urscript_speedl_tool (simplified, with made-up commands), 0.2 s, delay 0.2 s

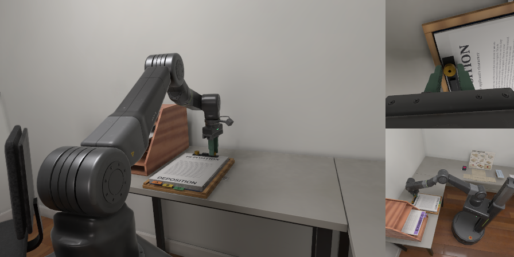R 73 372 1096, 0 100 0, -53 0 -85, 28. Base. Camera 1209, -1 23 97, 100 6 0

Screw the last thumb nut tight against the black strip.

speedl(in_tool([0.001, 0.000, 0.003, 0.00, 0.00, -2.08]), a=5)
rq_move(189)
set_base([0.000, 0.000, 0.00])
